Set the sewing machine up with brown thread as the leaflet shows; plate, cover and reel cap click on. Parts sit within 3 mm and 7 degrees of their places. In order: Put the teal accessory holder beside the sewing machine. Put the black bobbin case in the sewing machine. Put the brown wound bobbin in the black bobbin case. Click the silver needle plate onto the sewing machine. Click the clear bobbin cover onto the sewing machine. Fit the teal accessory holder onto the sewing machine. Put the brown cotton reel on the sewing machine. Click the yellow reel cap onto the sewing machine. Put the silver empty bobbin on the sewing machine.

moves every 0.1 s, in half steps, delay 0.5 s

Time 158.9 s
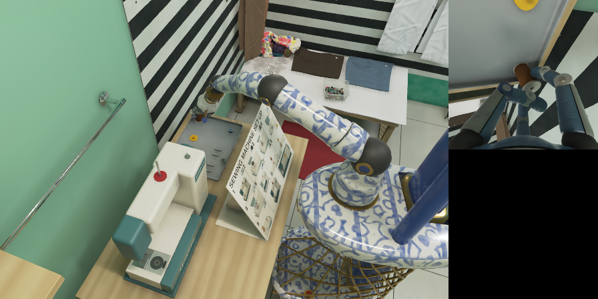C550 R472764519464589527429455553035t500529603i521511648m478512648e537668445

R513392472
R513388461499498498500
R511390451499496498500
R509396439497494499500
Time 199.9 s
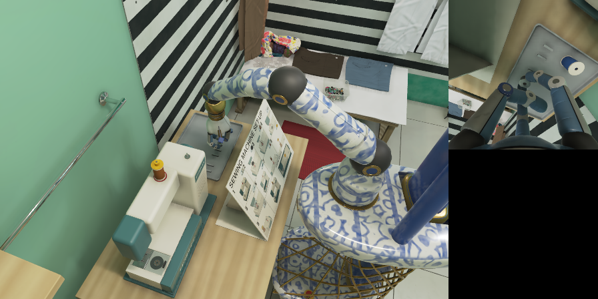C550 R493740459505600498407506537025t500528602i510507646m482508649e542635413

R473398474506494515500
R471400468508492514500
R465408453509492507500
R461422438509490501500
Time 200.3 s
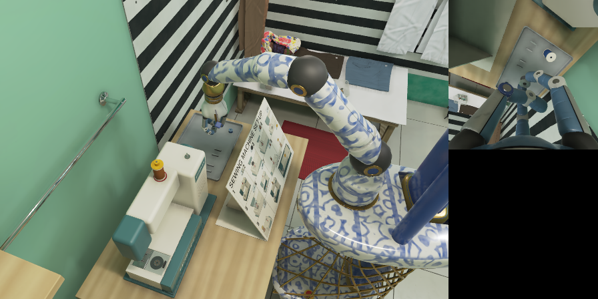C550 R488717456496600502406496535025t500529602i510507646m482508649e551625408

R461454419508490488500
R462486405507490478500
R462510399506490472500
R462522401505492473500
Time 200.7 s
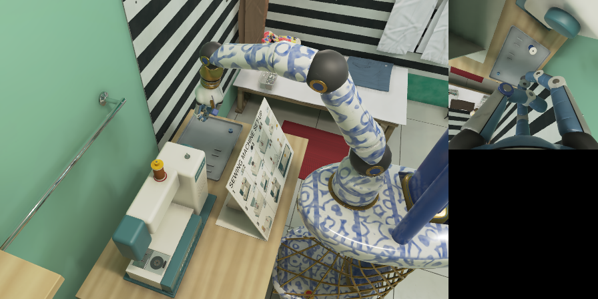C550 R482696448486599507406485529024t500528602i510507646m482508649e559619403

R470526415502496476500
R477526434497498482500
R486520456498498488500
R490512474
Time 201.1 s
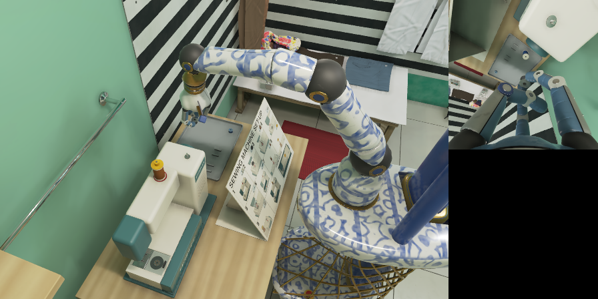C550 R474690430498599511402496522025t500529602i510507646m482508649e552624396

R495504487499500498500
hold
R500500500
hold
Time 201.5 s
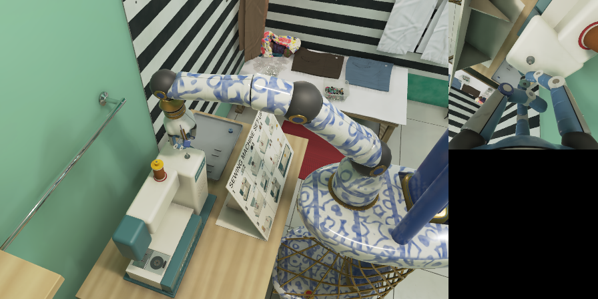C550 R469695415512599512402509519025t500529602i510507646m482508649e542634392

hold
R501500497497500499500
R504502494497500497500
R505504492499500496500
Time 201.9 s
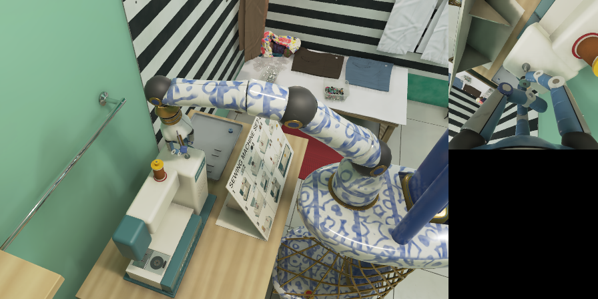C550 R469696413513599512402510519025t500529602i510507646m482508649e541635391

R505504492499500496500
R505502492496500495500
R505502492
R502504495
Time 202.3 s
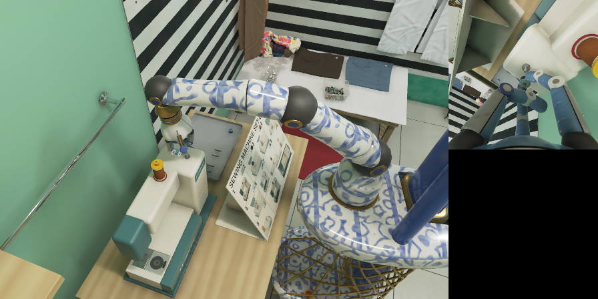C550 R469696413514599510402511519025t500529602i510507646m482508649e540635392

R501506497499500498500
R501508502
R501510502
R502510499
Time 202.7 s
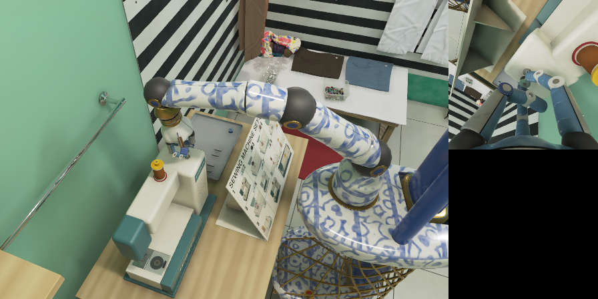C550 R470697411516598509403514519025t500528602i510507646m482508649e540635391

R500508500
R500510500
R500498500
Ri502500502
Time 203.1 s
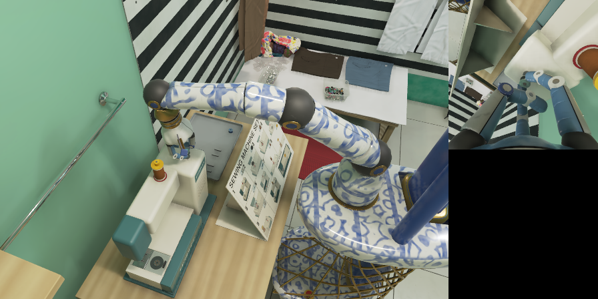C550 R471699411517598508403515519025t500529602i510507646m482508649e540636391

Rt500500499i503499501m504500499
Ri504498502
Rt500500501i503499501
Ri501500501
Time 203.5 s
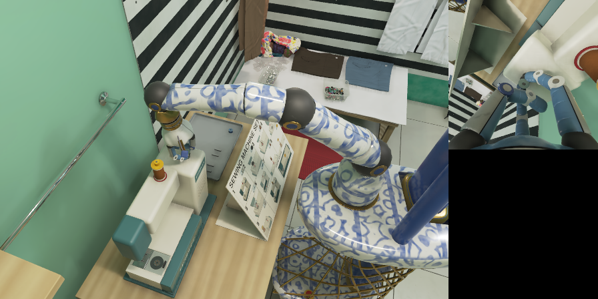C550 R470699410517598508403515519024t500528602i509507645m481507649e540636391

R499500503497500499500i498501500
R497498503493500494500i496503499m502500499
R496496506489500493500t500500499i494502498
R496496506488500492500i494502498m503500499
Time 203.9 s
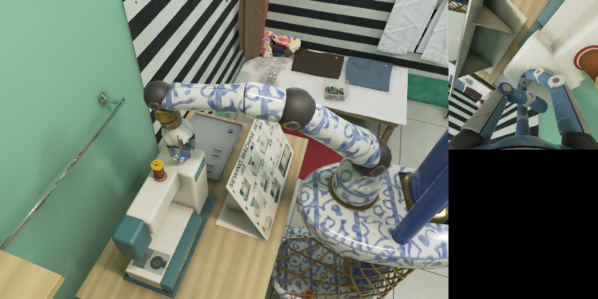C550 R471699410517598508403515519025t500529601i514505647m483507648e540636391

R500498504491500493500
R499504503t500500501i495499498
R501506502i496497498m504500499
R500506500i497495498
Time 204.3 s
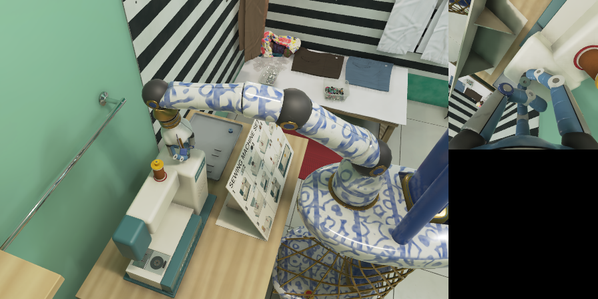C550 R470699411520598504403519518025t500529602i512508647m483507648e537638394

R500508500
R500510500
R502508499
R502508499
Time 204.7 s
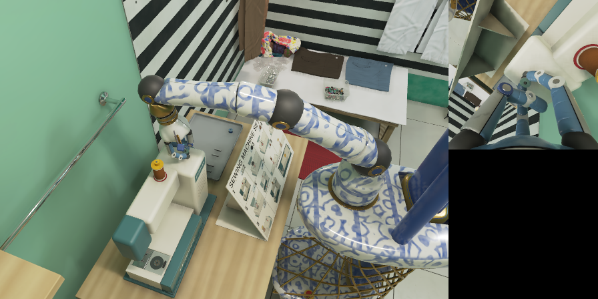C550 R470699411523597500404523517025t500529602i511508647m483507648e535641396

R500506500
hold
hold
hold
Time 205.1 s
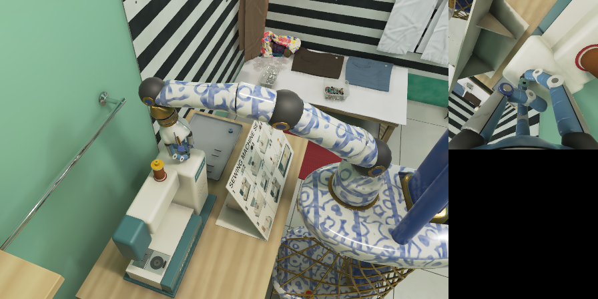C550 R470701411523597500404523517024t500529603i512505646m483508648e535641396

hold
Rt500499499i503501500m497501500
hold
Ri502502500m498502500
